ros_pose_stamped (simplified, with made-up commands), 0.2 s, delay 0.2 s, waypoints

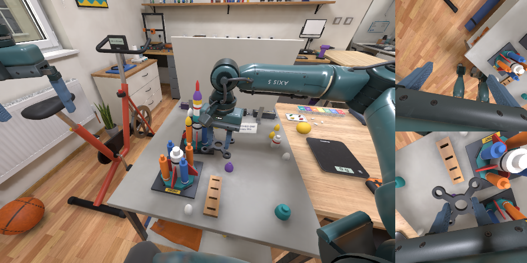R 425 -194 170, -1 -1 -100, 62 79 -2, 43. L 486 218 324, 0 0 -100, 0 -100 0, 110. Base. Camera 112 -26 487, 75 -24 -62, -30 -95 0
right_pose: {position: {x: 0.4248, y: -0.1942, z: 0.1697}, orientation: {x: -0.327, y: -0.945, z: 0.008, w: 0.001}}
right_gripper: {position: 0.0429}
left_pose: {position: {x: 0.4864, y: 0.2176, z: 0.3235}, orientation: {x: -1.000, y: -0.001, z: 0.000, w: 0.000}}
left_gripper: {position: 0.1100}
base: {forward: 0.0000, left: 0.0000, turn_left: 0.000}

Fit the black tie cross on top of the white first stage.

right_pose: {position: {x: 0.4590, y: -0.0912, z: 0.1733}, orientation: {x: -0.273, y: -0.962, z: 0.007, w: -0.003}}
right_gripper: {position: 0.0329}
left_pose: {position: {x: 0.4864, y: 0.2177, z: 0.3237}, orientation: {x: -1.000, y: -0.001, z: 0.000, w: 0.000}}
base: {forward: 0.0003, left: -0.0003, turn_left: 0.001}
